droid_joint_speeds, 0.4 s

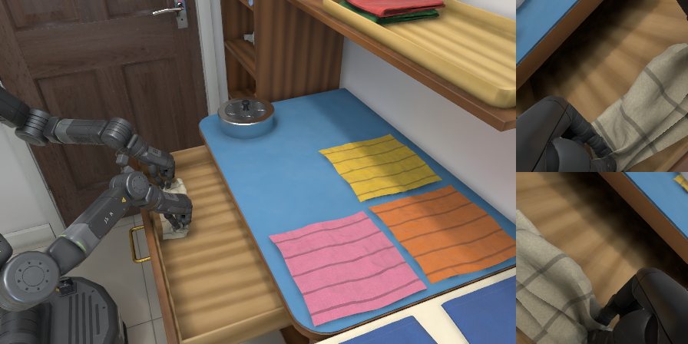R joints 40 26 -57 91 17 -63 45, 523 -93 666, 0 0 -100, 98 19 0, 0, tips 15 39 125, 17 52 126, 6 45 63, -10 43 56, -22 42 51. L joints 29 19 -41 93 12 -66 31, 516 98 666, 0 -1 -100, -98 20 0, 0, tips 15 -39 125, 16 -53 126, 6 -45 63, -10 -43 56, -22 -42 51. Torso joints 237. Base. Camera 476 -942 1470, 25 75 -61, 94 -34 -3

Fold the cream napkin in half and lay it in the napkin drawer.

[0.04, -0.04, 0.01, -0.12, 0.00, 0.09, -0.04, 1.00, 0.000, 0.000, 0.000, 0.000, 0.000, 0.000, 0.000, 0.000, 0.000, 0.000, 0.000, 0.000, 0.000, 0.000, 0.000, 0.03, -0.03, 0.00, -0.07, -0.04, 0.07, 0.00, 1.00, 0.000, 0.000, 0.000, 0.000, 0.000, 0.000, 0.000, 0.000, 0.000, 0.000, 0.000, 0.000, 0.000, 0.000, 0.000, 0.000, 0.000, 0.000, 0.000]
